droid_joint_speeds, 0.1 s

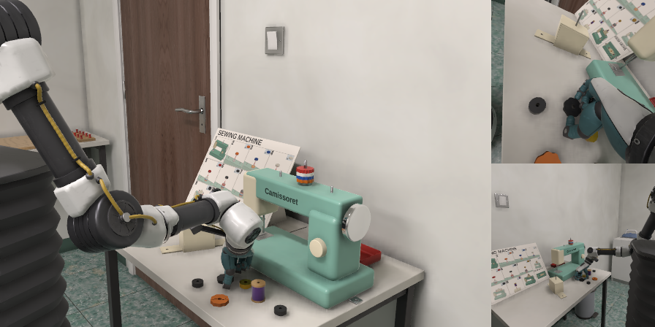R joints 9 21 75 51 -60 -41, 451 -309 -4, -7 12 -99, 87 49 0, 23, tips 16 20 106, 16 73 108, 6 44 74, -10 40 66, -21 39 60. Torso joints 400. Base. Camera -429 -879 559, 84 49 -24, 51 -86 1

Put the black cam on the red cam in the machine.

[0.00, 0.00, 0.00, 0.00, 0.00, 0.00, 0.92, 0.008, 0.036, -0.008, 0.010, -0.031, -0.016, 0.000, 0.000, -0.029, 0.001, -0.008, -0.033, 0.000, 0.000, -0.010, 0.000, 0.000, 0.000, 0.00]
